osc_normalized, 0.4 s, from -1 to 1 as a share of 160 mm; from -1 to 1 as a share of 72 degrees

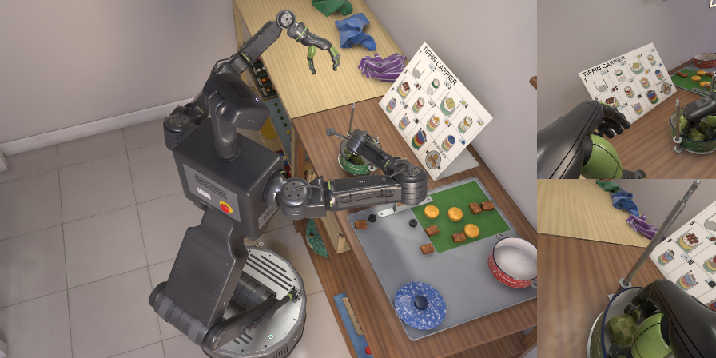R 493 -161 856, 3 19 -98, 98 19 7, 28, tips 15 16 125, 15 75 125, 6 44 66, -9 40 59, -21 40 54. L 607 39 1067, -23 -39 -89, -60 78 -19, 60, tips 15 -9 125, 21 -85 125, 4 -84 125, -12 -85 122, -27 -87 109. Base. Camera -630 -669 2286, 47 38 -80, 59 -81 -4

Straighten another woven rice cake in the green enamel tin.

[-0.016, -0.010, -0.005, 0.000, 0.001, 0.007, 0.41, -0.002, -0.050, 0.003, -0.006, 0.047, 0.004, 0.000, 0.002, 0.006, -0.002, -0.002, 0.004, -0.002, -0.006, -0.001, 0.000, 0.000, 0.000, 0.000, 0.000, 0.000, -0.26, 0.000, 0.000, 0.000, 0.000, 0.000, 0.000, 0.000, 0.000, 0.000, 0.000, 0.000, 0.000, 0.000, 0.000, 0.000, 0.000, 0.000, 0.000]
